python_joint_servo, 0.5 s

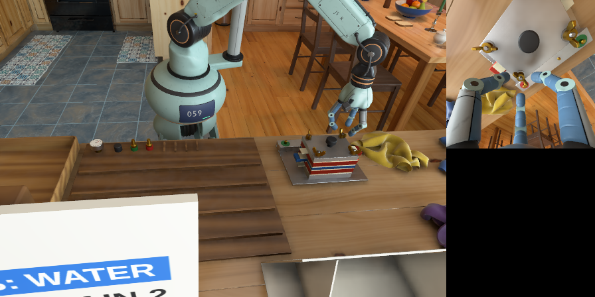R joints -37 39 79 -5 55 -141, 461 351 140, 0 1 -100, -100 -1 0, 42, tips 0 -29 147, 25 15 147, -25 15 146. Torso joints 278. Base. Camera 1040 -329 681, -70 32 -63, 38 92 5
arm.servo_j([-0.637, 0.689, 1.385, -0.089, 0.960, -2.469])
arm.gripper.move(0.042)
arm.move_thumb(0.000, -0.029, 0.147)
arm.move_index(0.025, 0.015, 0.147)
arm.move_middle(-0.025, 0.015, 0.146)
torso.move(0.278)
base.move(0.000, 0.000, 0.000)

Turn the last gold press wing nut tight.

arm.servo_j([-0.634, 0.725, 1.396, -0.092, 0.915, -2.544])
arm.move_thumb(0.000, -0.030, 0.147)
arm.move_middle(-0.026, 0.015, 0.146)
